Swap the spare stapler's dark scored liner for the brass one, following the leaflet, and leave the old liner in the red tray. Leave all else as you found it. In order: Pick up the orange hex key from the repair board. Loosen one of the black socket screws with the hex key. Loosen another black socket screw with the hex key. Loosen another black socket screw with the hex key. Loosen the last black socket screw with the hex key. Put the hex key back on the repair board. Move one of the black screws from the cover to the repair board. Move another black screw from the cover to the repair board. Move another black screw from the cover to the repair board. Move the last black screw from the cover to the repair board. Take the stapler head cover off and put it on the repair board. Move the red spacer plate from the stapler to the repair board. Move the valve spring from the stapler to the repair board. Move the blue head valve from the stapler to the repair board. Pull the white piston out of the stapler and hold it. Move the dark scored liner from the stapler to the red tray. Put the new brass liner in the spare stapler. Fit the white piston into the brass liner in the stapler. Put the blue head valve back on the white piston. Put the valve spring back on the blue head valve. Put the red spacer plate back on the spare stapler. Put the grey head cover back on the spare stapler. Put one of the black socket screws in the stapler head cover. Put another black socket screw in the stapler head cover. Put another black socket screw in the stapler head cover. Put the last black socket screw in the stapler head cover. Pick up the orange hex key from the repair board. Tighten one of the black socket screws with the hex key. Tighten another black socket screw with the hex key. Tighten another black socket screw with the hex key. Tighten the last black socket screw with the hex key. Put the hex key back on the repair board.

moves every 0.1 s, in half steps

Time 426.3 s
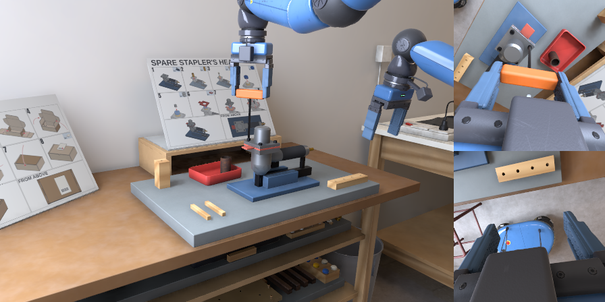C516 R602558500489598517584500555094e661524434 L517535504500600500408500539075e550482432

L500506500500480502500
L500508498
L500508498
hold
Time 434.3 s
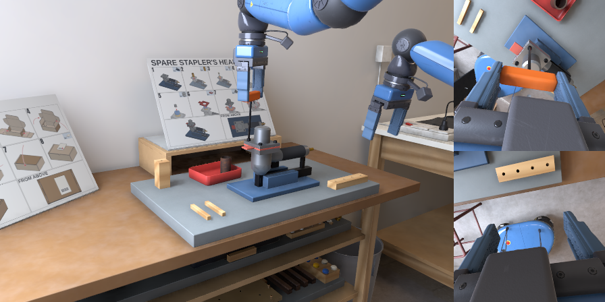C516 R602558500489598517584500555094e661524434 L517536504500600500556500583075e551482431

L500498500500602500500
L500498498500602500500
L500498498500600500500
L500498500500600500500
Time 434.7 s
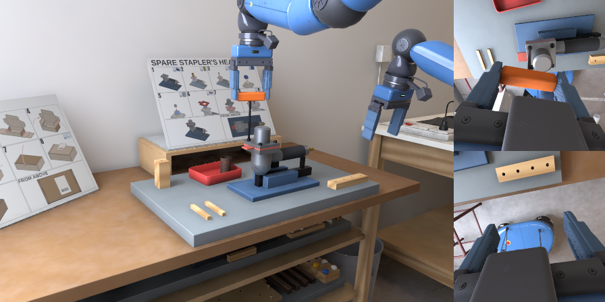C516 R602558500489598517584500555094e661524434 L517536504500600500598500519075e551482431

L500498500500600500500
L502498500500602500500
L502498500500602500500
L502498498500602500500
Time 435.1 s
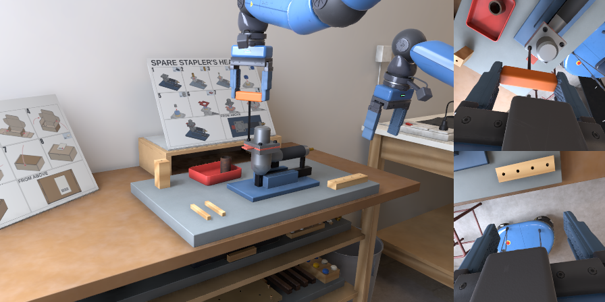C516 R602558500489598517584500555094e661524434 L517536504500600499583500444075e551482432

L500498498500600500500
L500498498500600500500
L500498498500602500500
L502498500500602500500
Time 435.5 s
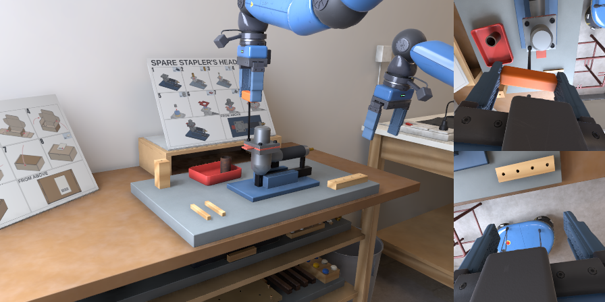C516 R602558500489598517584500555094e661524434 L517536504500600500519500402075e551482431

L502498500498600500500
L502498500498598500500
L500498498500580500500
L500498498500560500500
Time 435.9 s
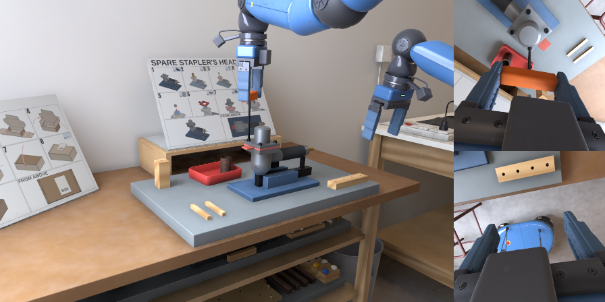C516 R602558500489598517584500555094e661524434 L517536504499600500454500411075e551482431

L500498498500550500500
L500498498498548500500
L500498498498550500500
L502498498498546500500
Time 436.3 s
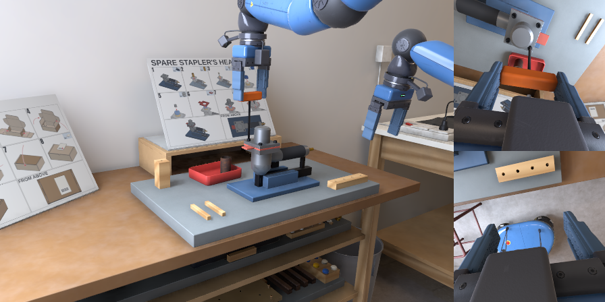C516 R602558500489598517584500555094e661524434 L517536505500600500424500435075e551482432

L502498498500528500500
hold
hold
L500496498498492500500
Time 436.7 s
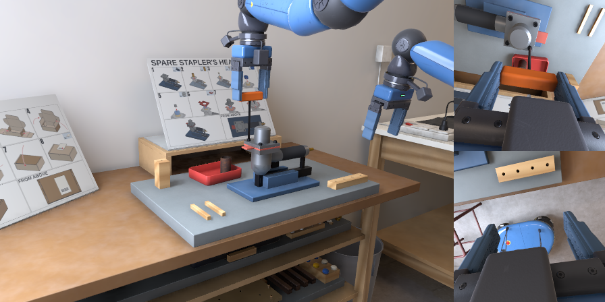C516 R602558500489598517584500555094e661524434 L517536504500600501419500441075e551483431

L500494498498488500500
L500490498498492500500
L500486498498490500500
L502490498500454500500
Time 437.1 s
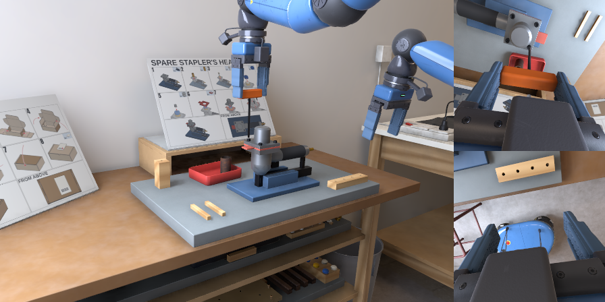C516 R602558500489598517584500555094e661524434 L517534504500600500427500431075e550482432

L502496498500416500500
L500500498500400500500
L500500500500396500500
L500500500500396500500
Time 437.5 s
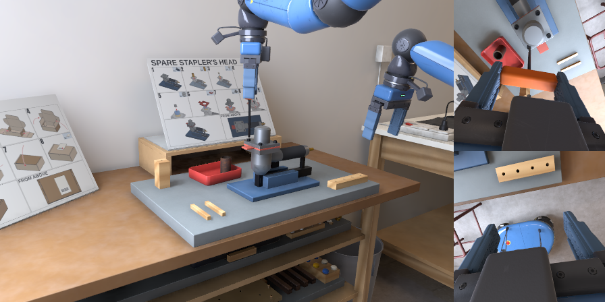C516 R602558500489598517584500555094e661524434 L517535504500600500496500400075e550482432

L500498500500398500500
L502498498500398500500
L502498498500396500500
L500500500500396500500
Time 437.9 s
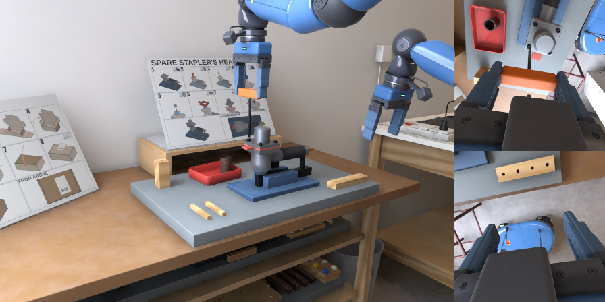C516 R602558500489598517584500555094e661524434 L517534504500600500569500428075e551482432

L500500500500398500500
L502498500500396500500
L502498500500396500500
L500500500500396500500
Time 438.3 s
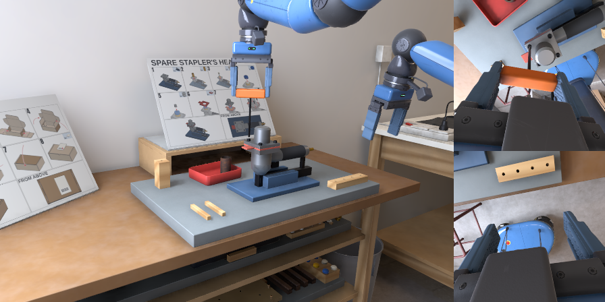C516 R602558500489598517584500555094e661524434 L517534504500600499600500500075e551482432

L500500500500398500500
L502498498500398500500
L502498500502396500500
L500500500502396500500
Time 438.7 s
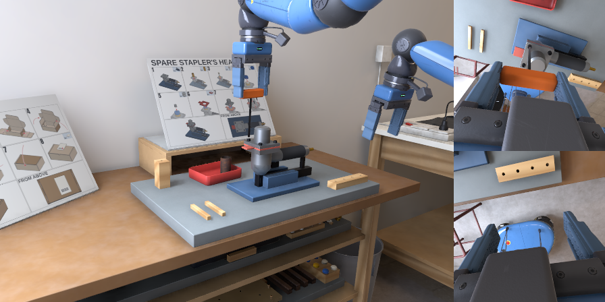C516 R602558500489598517584500555094e661524434 L517535504500600500570500572075e551482431

L500498500500396498500
L500498500500396498500
L500498500500396500500
L500500500500396500500
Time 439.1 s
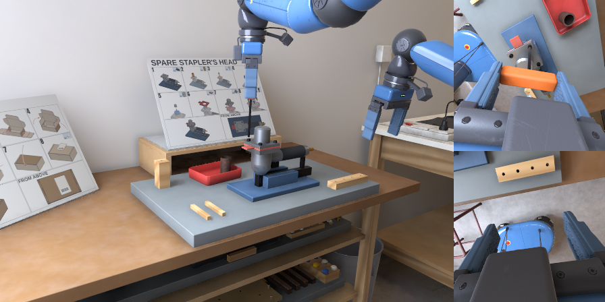C516 R602558500489598517584500555094e661524434 L517534504501600500496500600075e550482432

L500500500500398500500
L500498500500396500500
L500498500500396500500
L500498500500396500500
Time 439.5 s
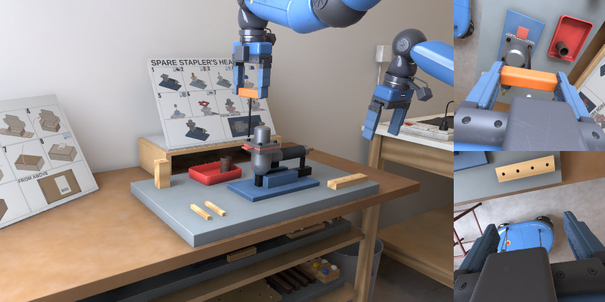C516 R602558500489598517584500555094e661524434 L517534504500600500425500567075e550482432

L500500500500404500500
L500504500500442500500
L500508500500480500500
L502508500
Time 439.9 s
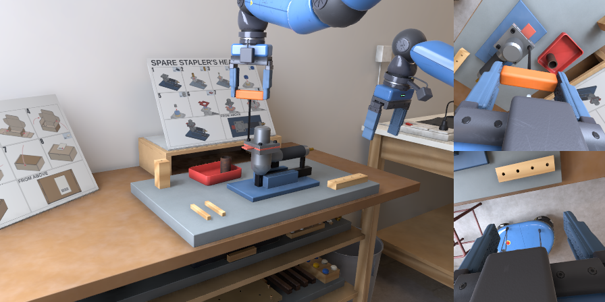C516 R602558500489598517584500555094e661524434 L517536505500600500407500535075e550482432

L502506498
hold
hold
hold
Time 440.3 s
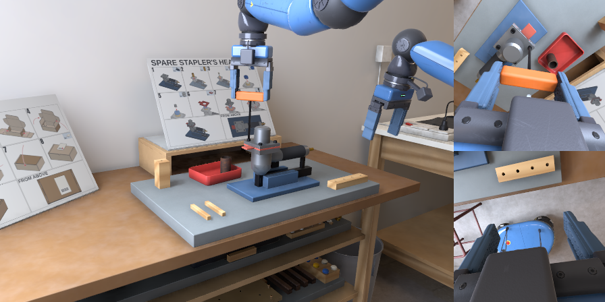C516 R602558500489598517584500555094e661524434 L517536504500600501407500536075e551483431

L500500498500522500500
L500500498500544502500
L500498500498550502500
L500498500498550500500
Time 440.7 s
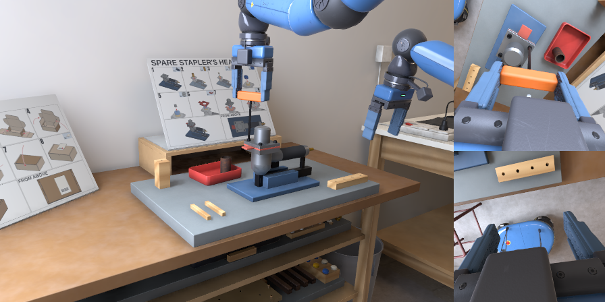C516 R602558500489598517584500555094e661524434 L517536504500600501422500563075e551483431

L500498500500552500500
L500498498500552500500
L500498498500550500500
L500498498500550502500
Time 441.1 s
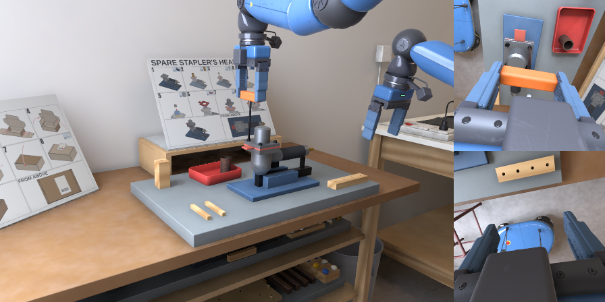C516 R602558500489598517584500555094e661524434 L517536504501600501453500588075e550482431

L500498498500552502500
L500498500498552502500
L500498500498552502500
L500498498500552500500
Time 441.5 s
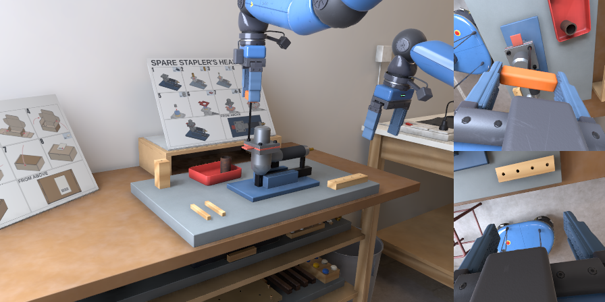C516 R602558500489598517584500555094e661524434 L517536504501600500490500600075e551482431

L500498498500552500500
L500498498500552502500
L500498500500540502500
L500498500500526502500
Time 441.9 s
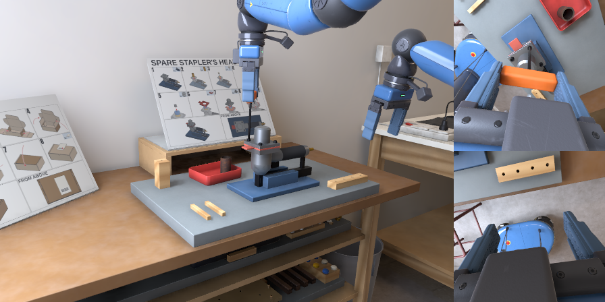C516 R602558500489598517584500555094e661524434 L517536504501600500521500598075e550482431

L500498498500500500500
hold
hold
hold
L502498500
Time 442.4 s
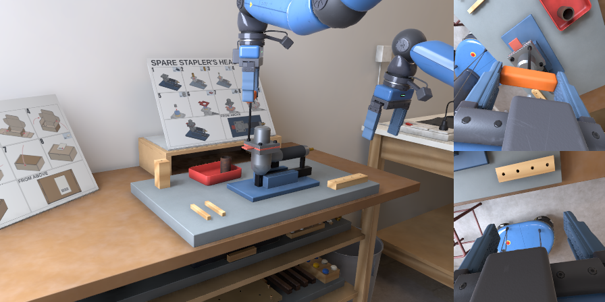C516 R602558500489598517584500555094e661524434 L517536504501600500519500598075e550482431

hold
L500496500500494502500
L500494500500488502500
L500490500500490502500
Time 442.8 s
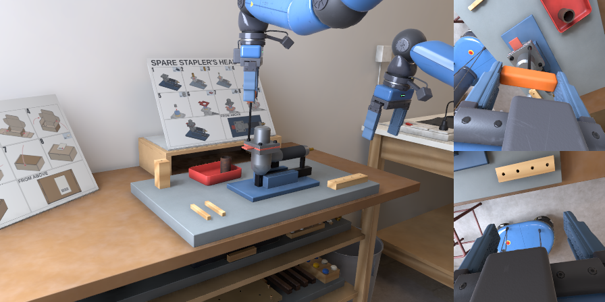C516 R602558500489598517584500555094e661524434 L517536504500600500514500599075e551482431

L500486500
L500484500
L500482500
L500486500
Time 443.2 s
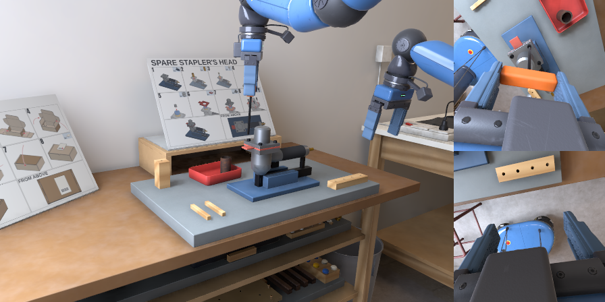C516 R602558500489598517584500555094e661524434 L517532504499600500513500599075e551482432

hold
hold
hold
B502500500
B505500500
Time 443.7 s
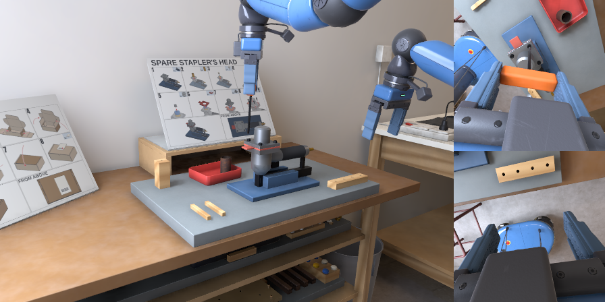C516 R602558501489598517584500555094e661524435 L517532505499600500513500599075e550482432

B510500500
B515500500
B519499500
B523499500
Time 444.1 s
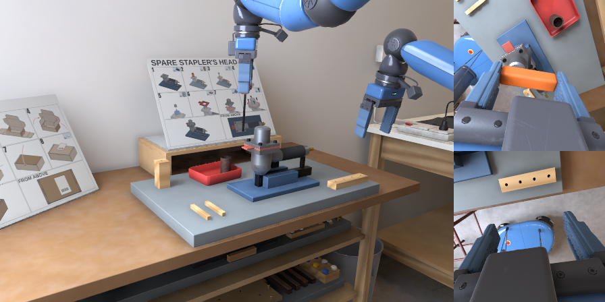C516 R598558506489598517584500555094e657524440 L513532511500600500513500599075e547482437

B526499500
B528499499
B529499499
B530500500
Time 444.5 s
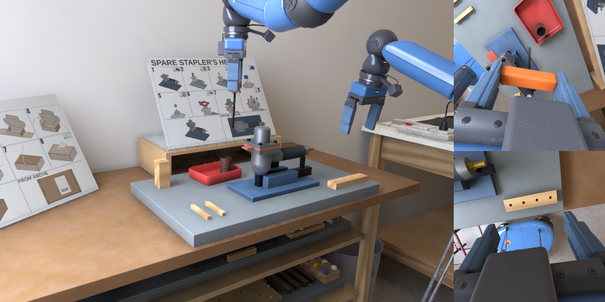C516 R591558518489598517584500555094e651524450 L506532522500600500513500599075e540482448

B531500500
B531499500
B529499500
B527499500
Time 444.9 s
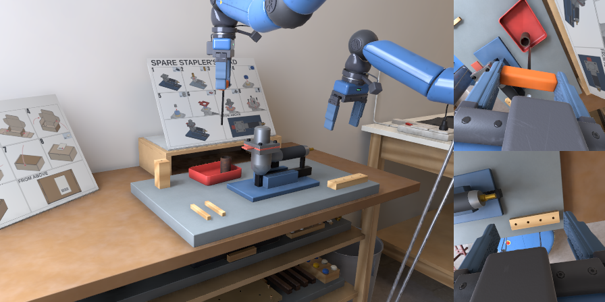C516 R583558529489598517584500555094e643524461 L499532533500600500513500599075e533482459

B524500499
B521500500
B517500500
B512499500
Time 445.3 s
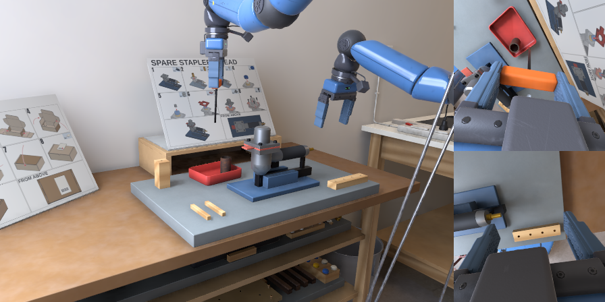C516 R579558536489598517584500555094e638524469 L494532541500600500513500599075e528482467

B508500500
hold
hold
hold
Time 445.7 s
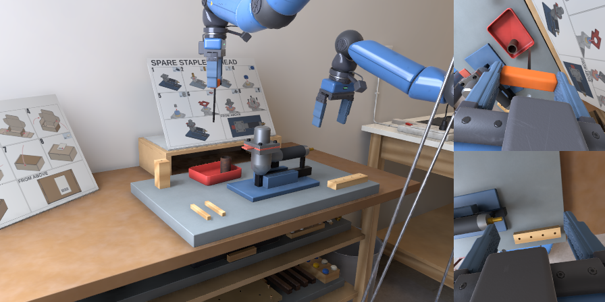C516 R578558537489598517584500555094e637524471 L493532542500600500513500599075e526482469

hold
hold
hold
L498500502500506500500
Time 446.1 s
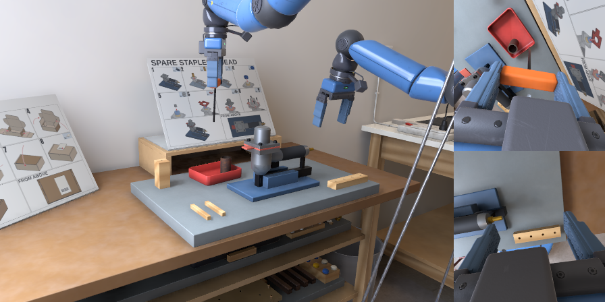C516 R578558537489598517584500555094e637524471 L493532541500600500514500599075e526482469

L498500496500512500500
L486500479500516500500
L470504461502518502500
L459510450502524504500
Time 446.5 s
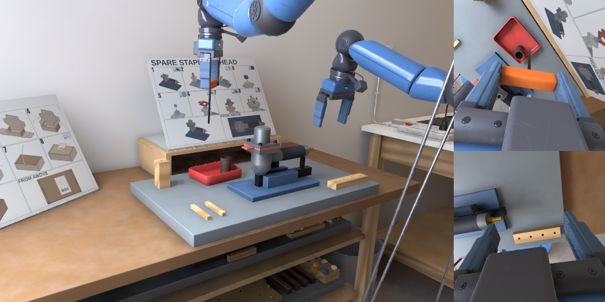C516 R578558537489598517584500555094e637524471 L490533537499600501525499597075e525486465

L456518444502530504500
L454522445503534506500
L454522447503534506500
L456522446503534506500
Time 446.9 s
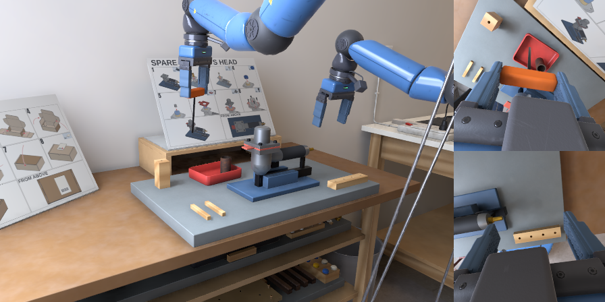C516 R578558537489598517584500555094e637524471 L478538524496600505551498586075e523495456

L456522446503534506500
L456524444503534506500
L456526444503534506500
L456528446503534506500
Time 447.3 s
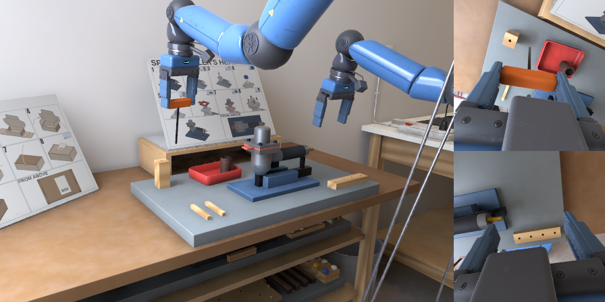C516 R578558537489598517584500555094e637524471 L468544511493599509572499569075e521502446

L459530450502532504500
L465532457502526504500
L475530469502518504500
L486516483
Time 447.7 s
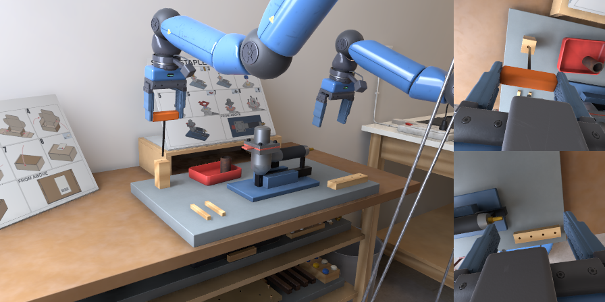C516 R578558537489598517584500555094e637524471 L461551503493599512583500555075e520506439

hold
hold
hold
hold
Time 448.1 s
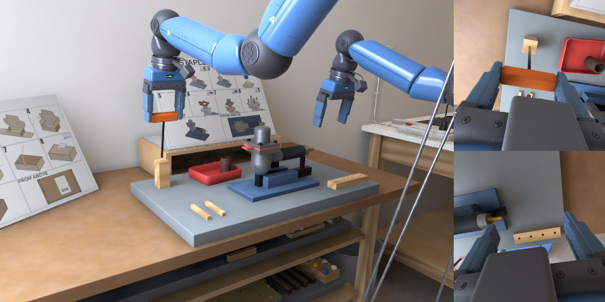C516 R578558537489598517584500555094e637524471 L461551503492599512583500555075e520506439

L500504500
L502510500500502500500
L502508500
L500504500
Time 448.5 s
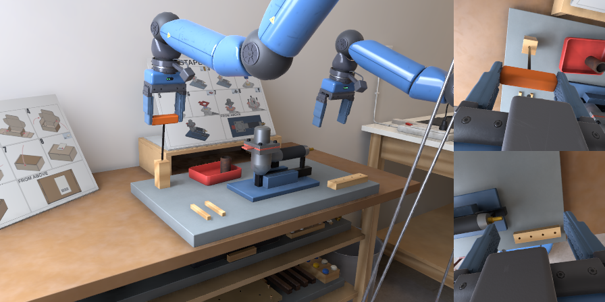C516 R578558537489598517584500555094e637524471 L461552503493599511584500555075e520506439

L502500500
L502500498
L500502498498500500500
L498502500496500498500
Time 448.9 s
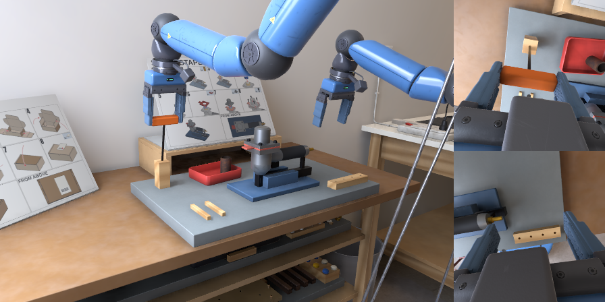C516 R578558537489598517584500555094e637524471 L461553503493599511584500554075e520506439

L495502509491500495500
L491504513487500491500
L490506517485500490500
L490508515485500490500
